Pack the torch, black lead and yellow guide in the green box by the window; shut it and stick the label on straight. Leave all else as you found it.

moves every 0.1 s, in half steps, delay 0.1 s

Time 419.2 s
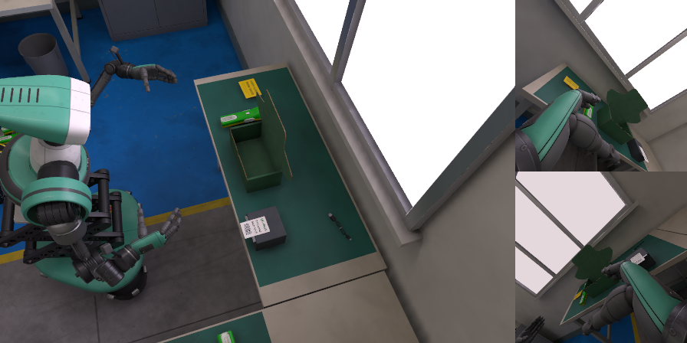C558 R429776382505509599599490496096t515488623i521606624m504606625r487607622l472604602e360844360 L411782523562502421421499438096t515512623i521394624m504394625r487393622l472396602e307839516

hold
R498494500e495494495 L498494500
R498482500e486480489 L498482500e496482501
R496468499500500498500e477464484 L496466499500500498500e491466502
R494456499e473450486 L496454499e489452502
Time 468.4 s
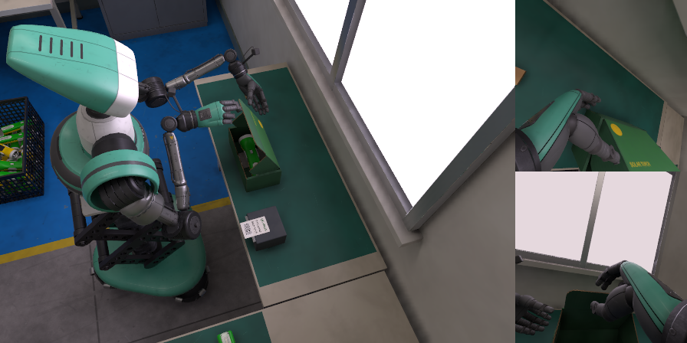C558 R483754469562560551571430495030t515524625i524570625m507569625r490540566l479539560e447793376 L508793505515524404441424472096t515512623i521394624m504393625r487393622l472396602e408783513

R514506520481472485500 L524508487489528501500
R514504520483474487500 L521508489489524501500
R511502515488480491500 L516504492491518502500
R506500510491486494500 L510502494496512501500
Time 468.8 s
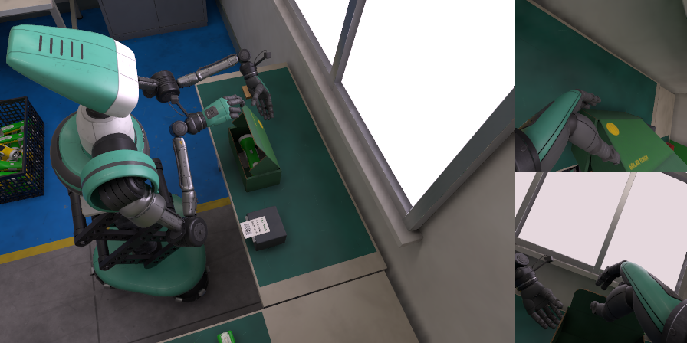C558 R486755473558560554563424517030t515524625i524570625m507569625r490540566l479539560e453790370 L512794502497516401438422489096t515512623i521394624m504393625r487393622l472396602e419776514

R501500504 L503500497
L500500498500502500500
hold
hold
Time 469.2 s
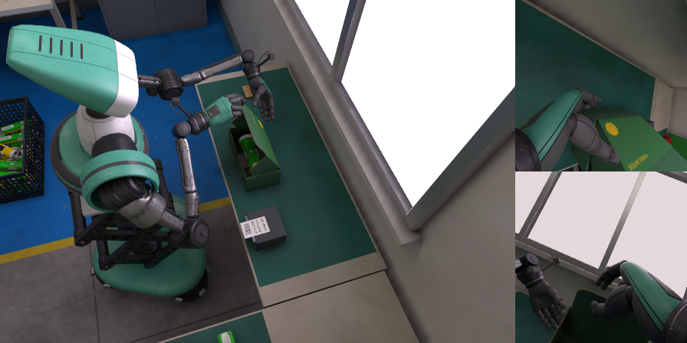C558 R486755474558561555562424520030t515524625i524570625m507569625r490540566l479539560e454789369 L512794502495515401438422491096t515512623i521394624m504393625r487393622l472396602e421774514

R508508508t500503500i500498500m500498500 L505494481
R515518516t500506500i500495500m500495500 L508488459500498502500
R519522521500500498500 L514490444499498504500
R520522519t500505500i500495500m500495500 L517496442499500504500e504504484
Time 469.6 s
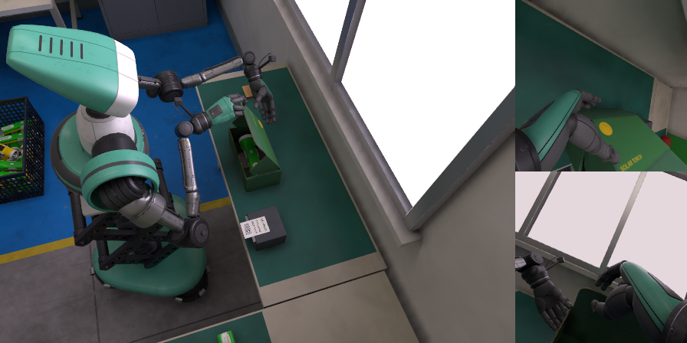C558 R488758476558561555562424520024t515528625i524567625m507566625r490540566l479539560e454789370 L513793496495515401439422491096t515512623i521394624m504393625r487393622l472396602e421775512

R515516514t500505500i500495500m500495500 L513500450499500504500e503498497
R510510509t500505500i500495500m500495500 L507498465499500506500e502498500
R505504505t500505500i500495500m500495500 L500500482498500510500
R501502502t500505500i500495500m500495500 L498500493496500509500
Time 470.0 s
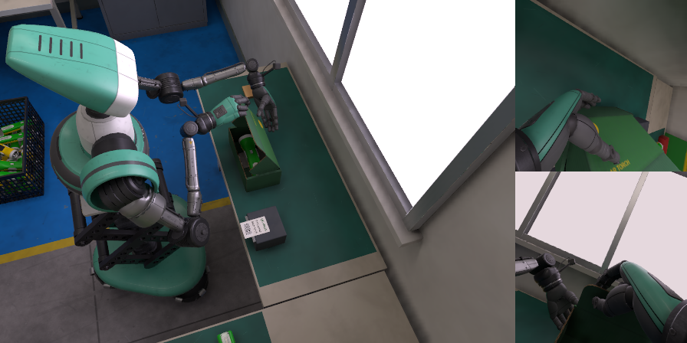C558 R491761479558560555561423520011t515534625i524560625m507560625r490540566l479539560e454789370 L516792487494514401443418492096t515512623i521394624m504393625r487393622l472396602e422775510

R501500502t500505500i500495500m500495500 L496498499
Rt500505500i500495500m500495500 L498498500500500502500
R501500502t500505500i500495500m500495500
R500502500500500498500t500502500i500499500m500499500 L500500500
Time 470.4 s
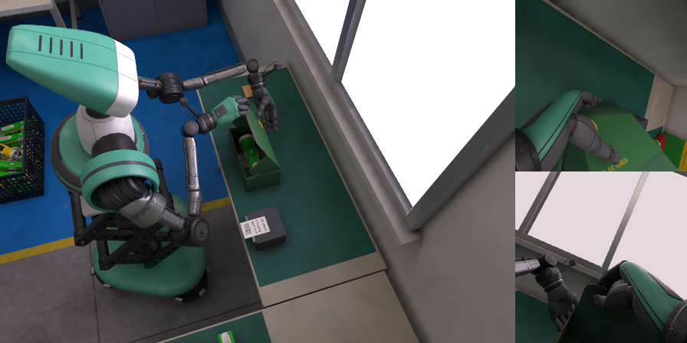C558 R491761480558560555561423520002t515538625i524556626m507554625r490540566l479539560e454789371 L515792487494512401445417493096t515512623i521394624m504393625r487393622l472396602e422775510

R492508498503500488500t501513495i498494497m499496497r500500499l500500499
R484516496507500479500t503524489i497488494m499491494r500500497l501500497
R477520492510498469500t504530485i496484493m499486492e484506465
R473522491511498466500t504528486i496484493r500500497e484504463
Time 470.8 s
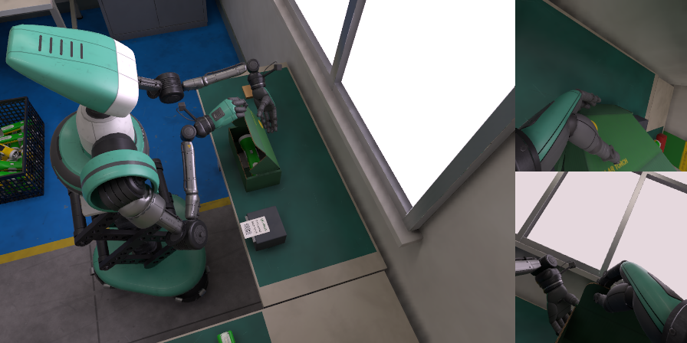C558 R490763479564552557553417517000t515541624i524556625m507554625r490540564l479539558e452790368 L515792487494512401445417493096t515512623i521394624m504393625r487393622l472396602e422775510

R473524491511500464500i496483493r500500497l501500497e485502467
R473526493514500462500
R473528493514498462500t502527486r500500497
R475530494512498462500m496486492r500500497l500500498
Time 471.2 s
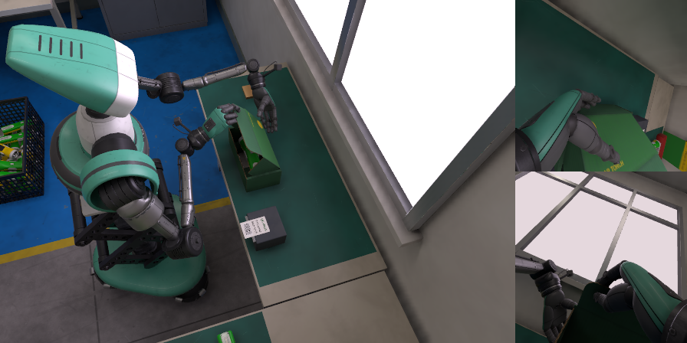C558 R484768477575526561527404508000t517542624i524556626m509553625r490540561l479539555e449791361 L515792487494512401445417493096t515512623i521394624m504393625r487393622l472396602e422775510

R479530493512500462500 L498500500500500498500
R483530494512500462500
R484532496512500462500m502488493r500501498l500501498 L498500500501500496500
R488536497513500464500
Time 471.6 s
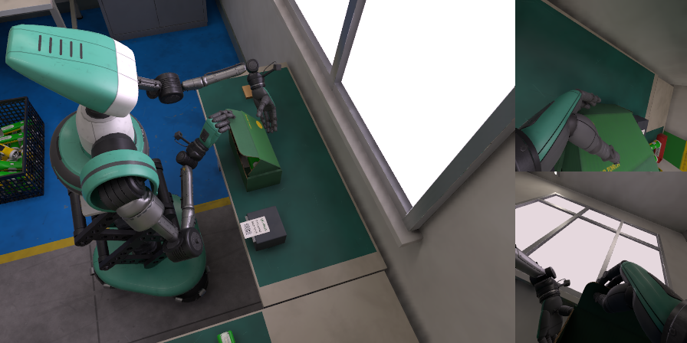C558 R480774476579501562501400501000t516542624i524556626m504552624r490540558l479539553e450790361 L515792486494513401443418493096t515512623i521394624m504393625r487393622l472396602e422776510

R492538498511500472500 L498500500500500498500
R498538500507500481500t500527487r499501499l500501499 L498500500500500498500
R506538501502500492500 L496500499501500496500l499500500
R513536505497500503500 L496500499501500496500
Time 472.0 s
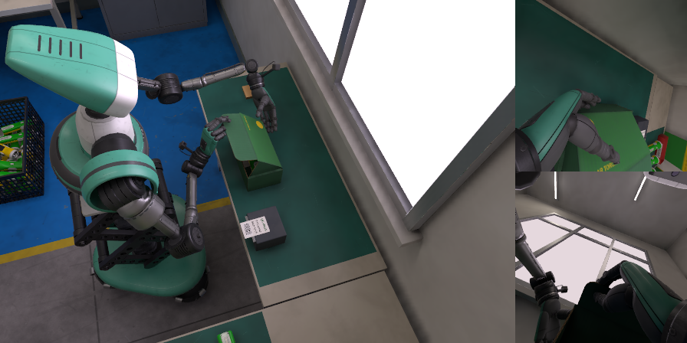C558 R478780475578486561486401495000t517542623i524556626m509554625r490541557l479541551e450790364 L515792486494514401442419492096t515512623i521394624m504393625r487393622l473395601e421776510

R521534507493500519500t500525488m496485492r500502499l500501500 L495500497501500496500l497501501
R525532508490500531500t500518491i497486494m496487493r500501500 L495502495501498496500
R525526506487502536500t500506498i499496499m500495499 L493502494501498496500l496503502
R521522505486502538500t502500500i501503501m506500500r500499500l500499500 L493502496501498496500l496503502
